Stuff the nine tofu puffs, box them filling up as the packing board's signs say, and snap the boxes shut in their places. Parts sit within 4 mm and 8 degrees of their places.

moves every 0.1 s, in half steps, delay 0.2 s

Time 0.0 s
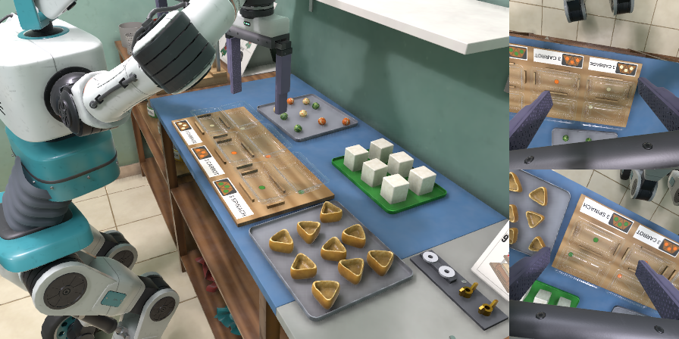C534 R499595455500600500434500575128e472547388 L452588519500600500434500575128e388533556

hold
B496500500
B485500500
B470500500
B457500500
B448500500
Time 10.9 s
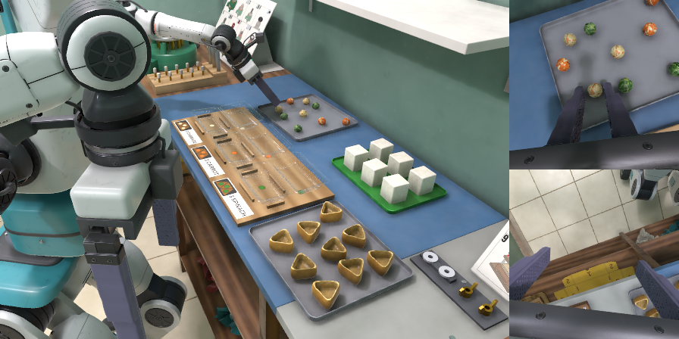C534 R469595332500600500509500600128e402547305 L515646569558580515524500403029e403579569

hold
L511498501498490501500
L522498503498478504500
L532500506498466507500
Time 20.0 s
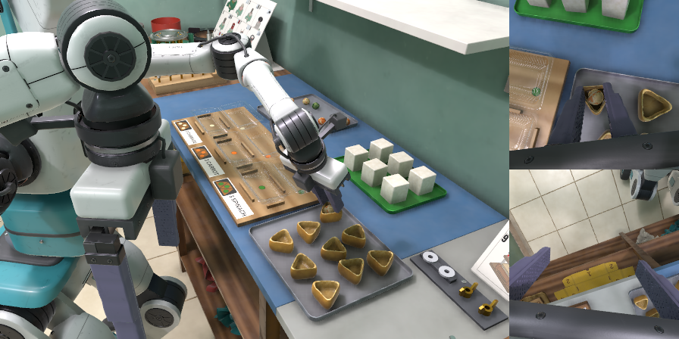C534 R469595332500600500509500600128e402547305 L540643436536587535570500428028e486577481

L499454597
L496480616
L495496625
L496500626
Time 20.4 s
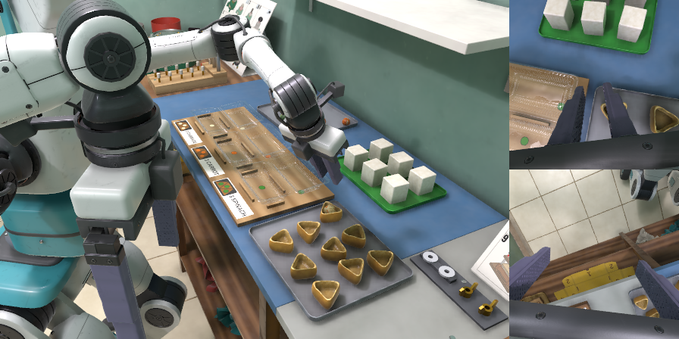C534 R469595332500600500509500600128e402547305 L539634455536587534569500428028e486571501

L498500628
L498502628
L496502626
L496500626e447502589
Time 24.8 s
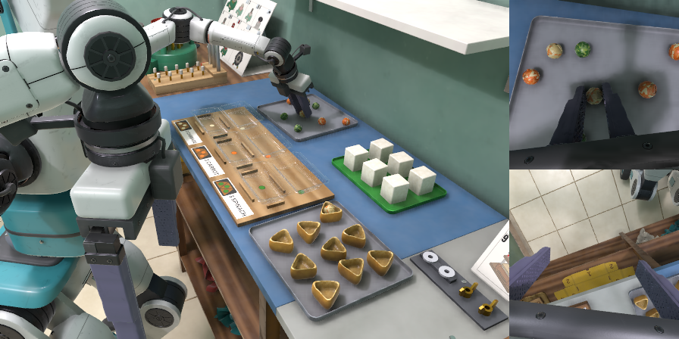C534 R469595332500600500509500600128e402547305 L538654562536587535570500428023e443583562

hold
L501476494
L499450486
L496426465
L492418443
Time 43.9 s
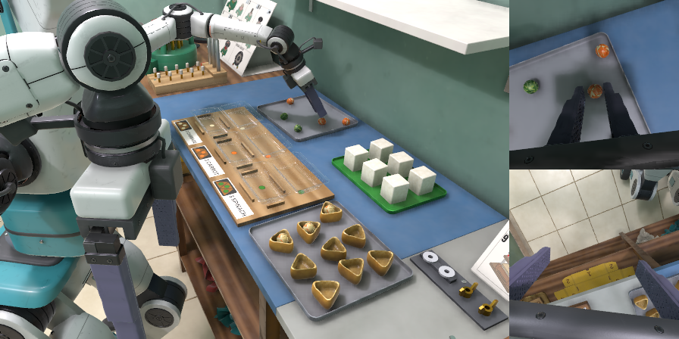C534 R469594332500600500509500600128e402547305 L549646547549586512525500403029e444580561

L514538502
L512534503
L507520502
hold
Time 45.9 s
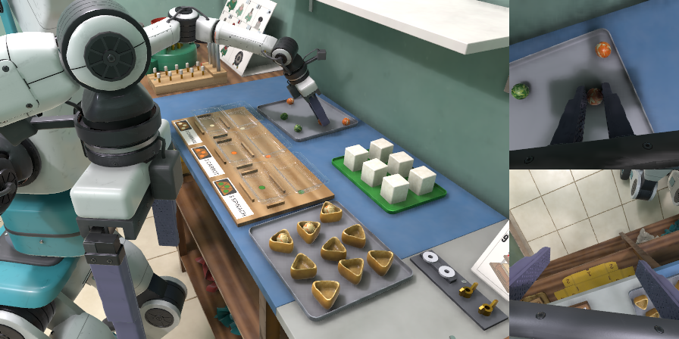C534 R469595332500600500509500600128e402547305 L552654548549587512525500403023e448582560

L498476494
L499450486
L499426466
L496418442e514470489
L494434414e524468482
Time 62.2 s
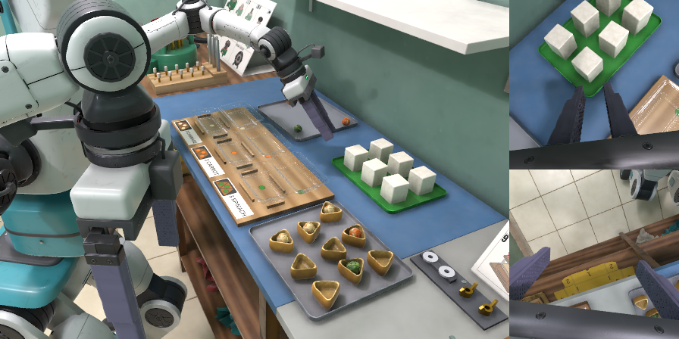C534 R469595332500600500509500600128e402547305 L546634497554583484473499404028e451576557

L503500629500500497500
L503500629
L503500629
L502502627500500497500
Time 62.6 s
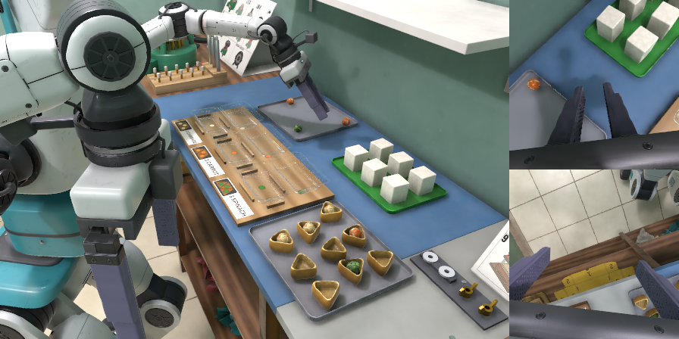C534 R469594332500600500509500600128e402547305 L547634529556582484472500404028e438581564

L502506627
L502514627e491502502
L503532619500498497500e502500499
L504546603
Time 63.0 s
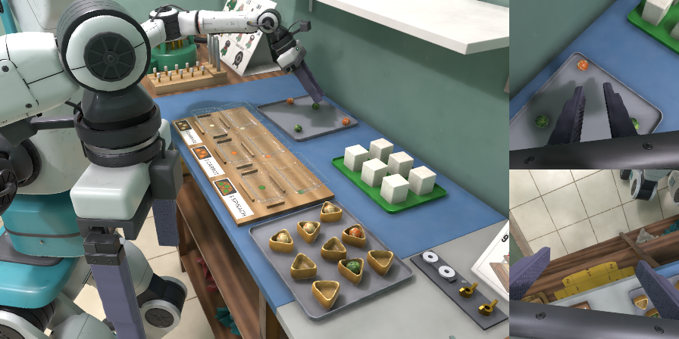C534 R469594332500600500509500600128e402547305 L547635557556581483472499404028e434583566

L501546580
L500536553502500499500
L502520526
hold
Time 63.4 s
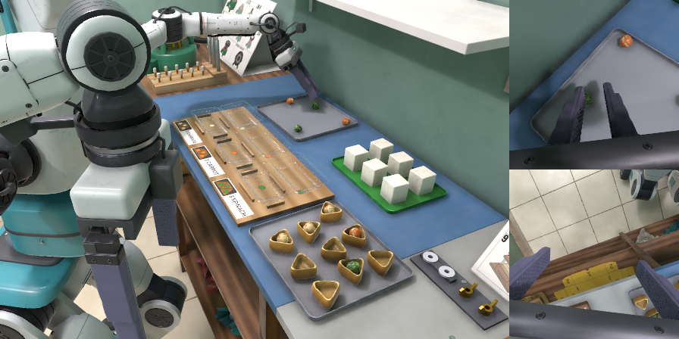C534 R469594332500600500509500600128e402547305 L547644574558580483473499404028e437585565

hold
hold
L506516498
L512532496
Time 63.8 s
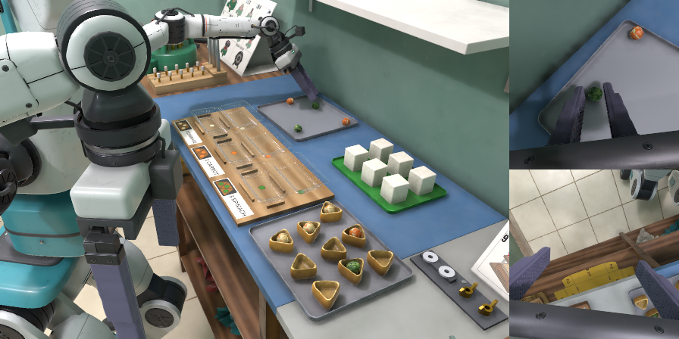C534 R469594332500600500509500600128e402547305 L548645576558580484473500404028e437585565

L514538495
L512532496
L506520498
L503506500
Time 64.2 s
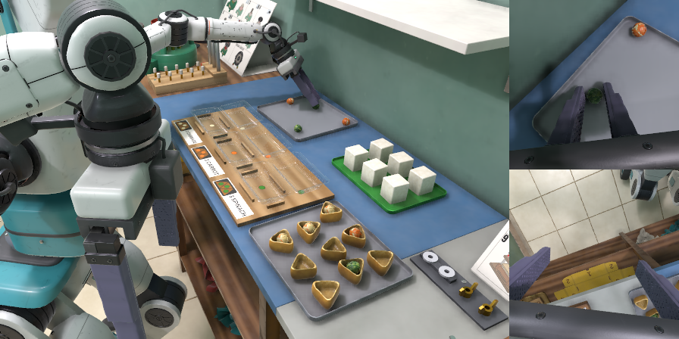C534 R469595332500600500509500600128e402547305 L550652575558580484473500404028e441586564

hold
hold
L500500500500500500497
hold
hold
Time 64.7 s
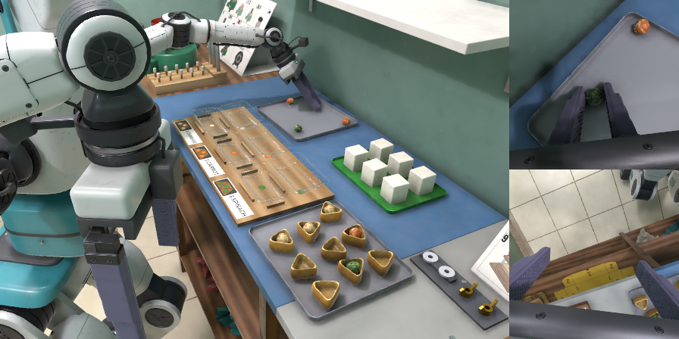C534 R469595332500600500509500600128e402547305 L551653575558580484473500404028e441587563

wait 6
L500500500500500500497
hold
hold
hold
hold
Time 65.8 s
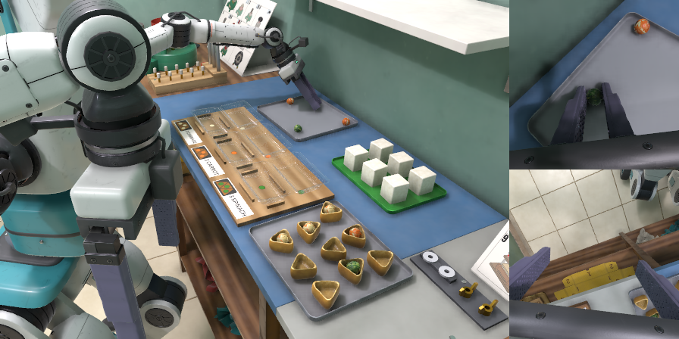C534 R469595332500600500509500600128e402547305 L550653575558580484473500404023e441587563

hold
L501476494
L501450484
L500426464
L500416442
L500434414
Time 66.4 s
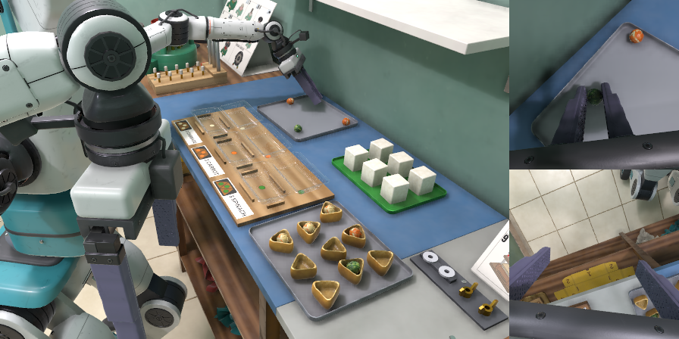C534 R469594332500600500509500600128e402547305 L551644571558580484473500404023e439584564

L501462390
L502486378e503486498
L500496376
L500500376
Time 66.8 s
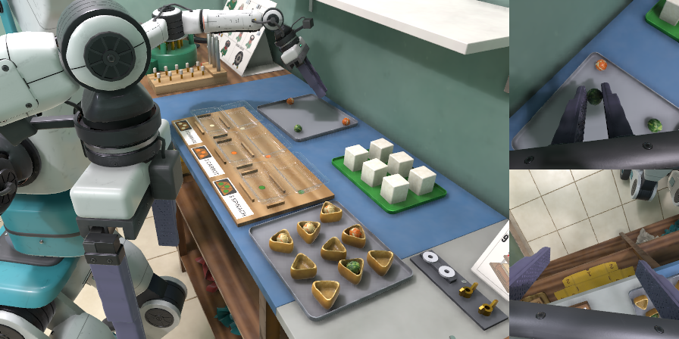C534 R469594332500600500509500600128e402546305 L551634549558580484473501404023e437581565

L499502374
L501500373
L501500373
L500502376e554480469
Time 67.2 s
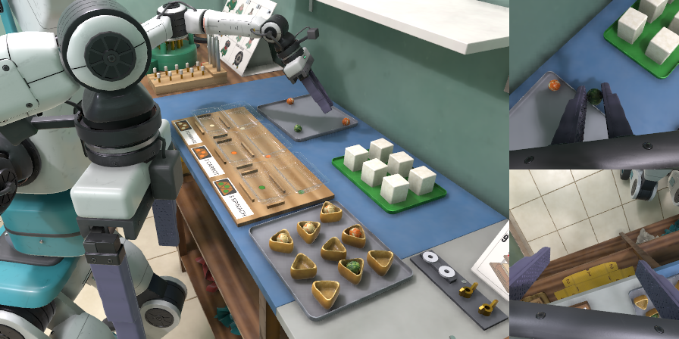C534 R469595332500600500509500600128e402546305 L551634521558580484473501404023e443579562

L500500376e556474462
L500498376
L500500376
L500500376
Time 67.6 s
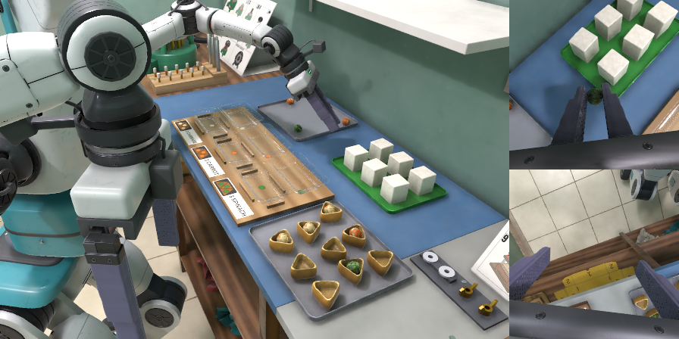C534 R469595332500600500509500600128e402547306 L551634494558580484473500404023e456574554

L499500374
L499500374e563482424
L500500376e560480414
L502500378e555484407
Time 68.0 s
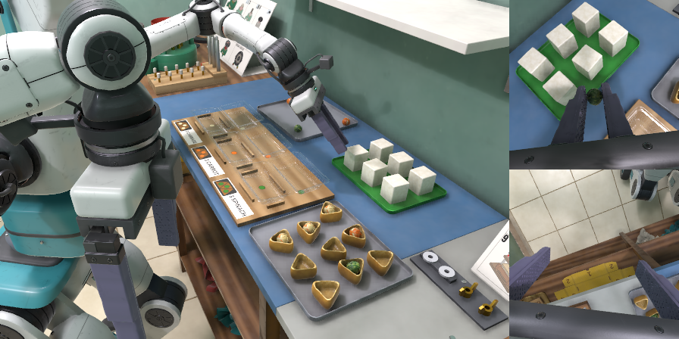C534 R469594332500600500509500600128e402547306 L551634466558580484473500404023e470571538

L500500376e550492401
L500500376e544496396
L500500376e535500395
L500502376e527504391
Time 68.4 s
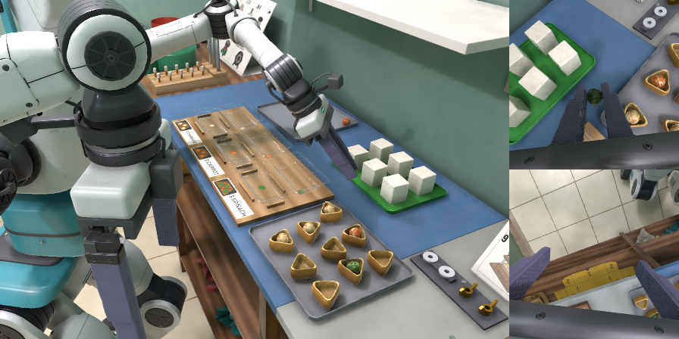C534 R469594332500600500509500600128e402546305 L552634435558580484473500404023e481568517

L500508376e519508387
L500518382
L500526392
L501526416
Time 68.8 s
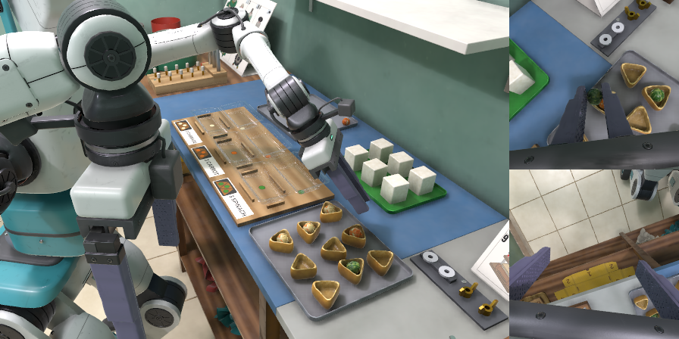C534 R469594332500600500509500600128e402546305 L552636411557580484473500404023e486570491

L501520446
L502512476
L502504493
hold
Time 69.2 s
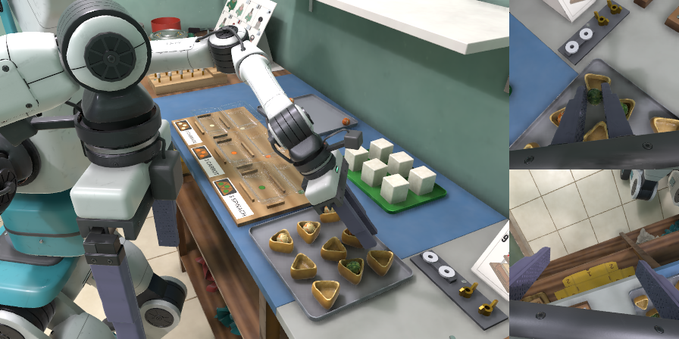C534 R469595332500600500509500600128e402546305 L552641398558580484473500404023e486575478

L500500500
L503502500
L519510495
L537518489
L534526489
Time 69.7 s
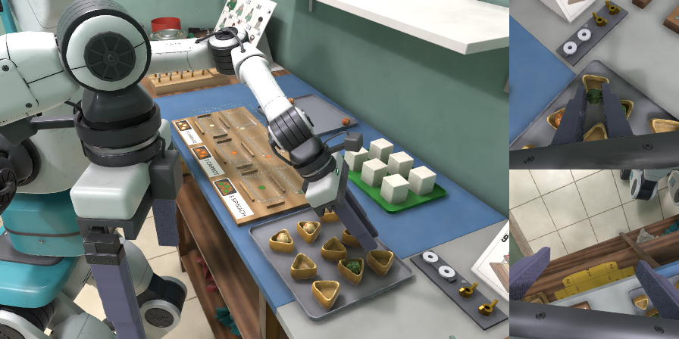C534 R469594332500600500509500600128e402546305 L554641398558580484473500404023e485576477

L521528494
L510518497
hold
hold
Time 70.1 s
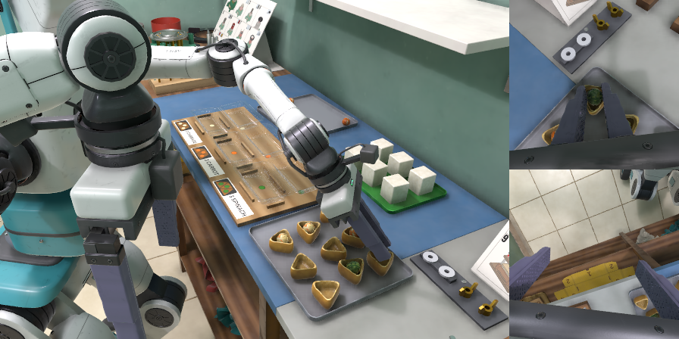C534 R469595332500600500509500600128e402546305 L559646396558580484473500404023e485581472

hold
L501500502500500500506
hold
hold
hold
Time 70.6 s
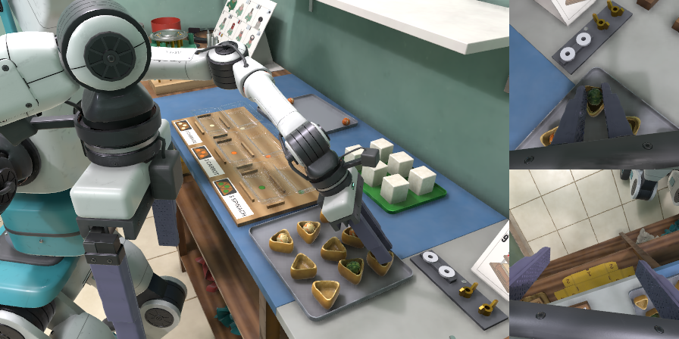C534 R469594332500600500509500600128e402546305 L559647396558580484473500404023e485581472

hold
hold
L500494500
L499472506
L496450518
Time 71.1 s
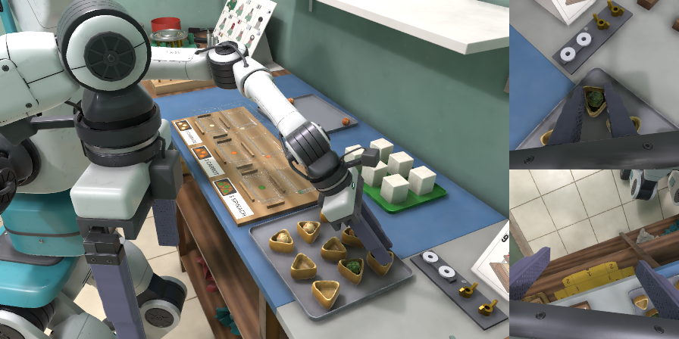C534 R469595332500600500509500600128e402546305 L559646396558580484473500404029e485581473

L489442551501496502500
L482448585501494502500
L479470610500492503500
L474492624501492504500e495472615
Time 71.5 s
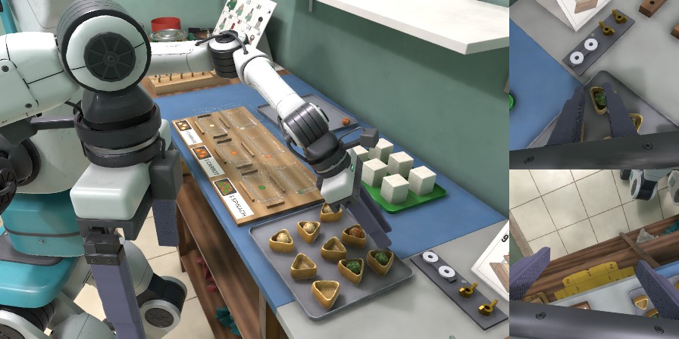C534 R469595332500600500509500600128e402546305 L557636404558580485475500403029e486573484

L473500629501492504500e486478617
L473502629501490504500e478486613
L473504629502490506500e472492605
L473504629502490506500e464496604
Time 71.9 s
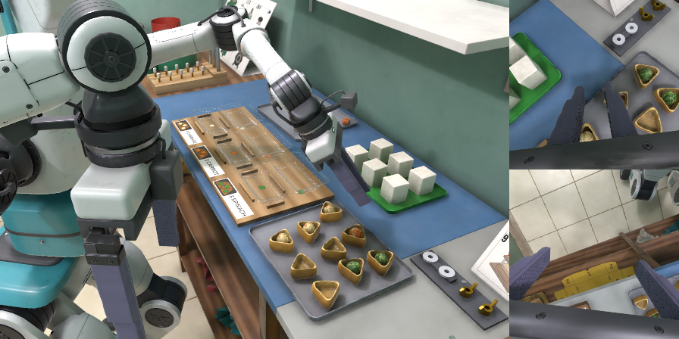C534 R469595332500600500509500600128e402547305 L551633434557581489481500402029e483568510

L472502630501490504500e455500603
L472502630501490504500e447502599
L473502629501490504500
L473502629502488506500
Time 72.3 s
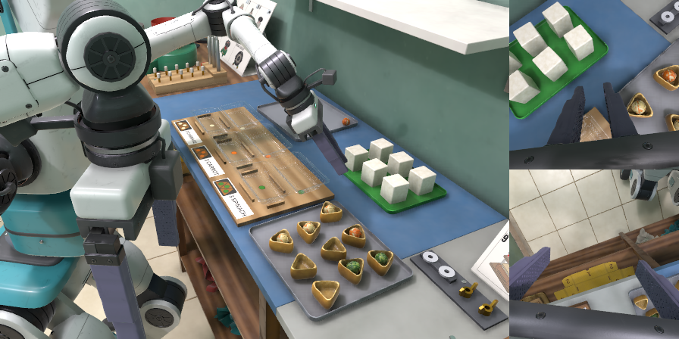C534 R469595332500600500509500600128e402547305 L546634459556583492487499401029e473567533

L473502629502488506500
L472502628501490504500
L474502626501490504500e421520568
L474502626502490503500e418522561
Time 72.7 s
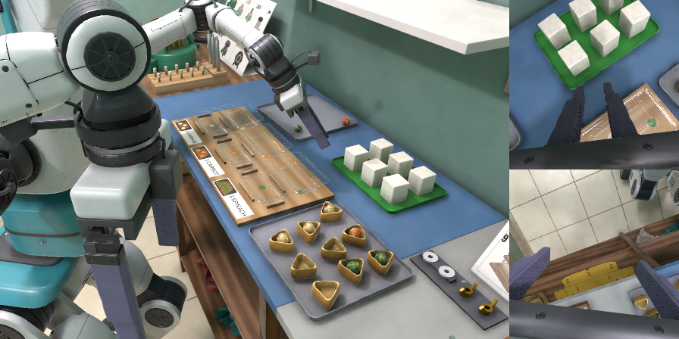C534 R469595332500600500509500600128e402547305 L539634490553584497496499400029e457572552

L474508626502490503500e419530552
L474518624501492504500e423534541
L475534615501492504500e427534533
L478548600500492503500e440534524
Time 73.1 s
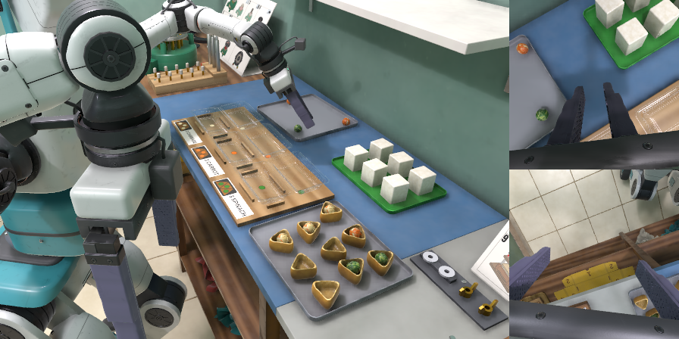C534 R469594332500600500509500600128e402546305 L534635515552586501502500400029e439578564

L485544575501494502500e457522513
L489534549501496502500
L495516524
hold
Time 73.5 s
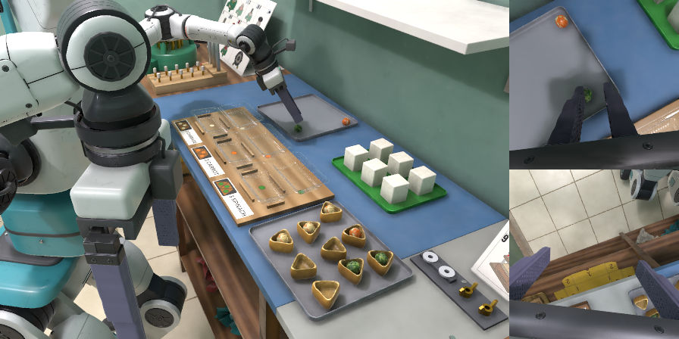C534 R469594332500600500509500600128e402547305 L529644534550587503507500400029e429584567

hold
hold
hold
L507516500
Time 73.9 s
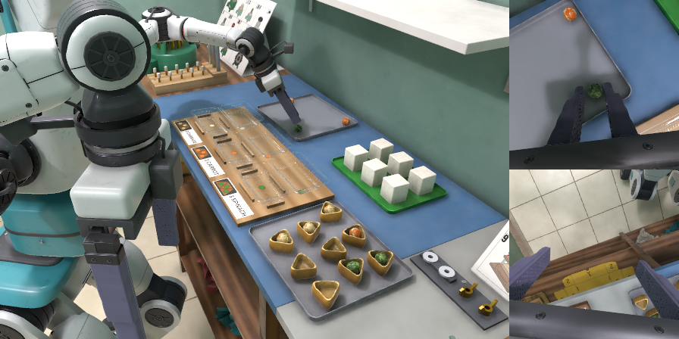C534 R469594332500600500509500600128e402547305 L529645536550587504507500400029e428584568

L514534499
L516540501
L513534500
L507520500
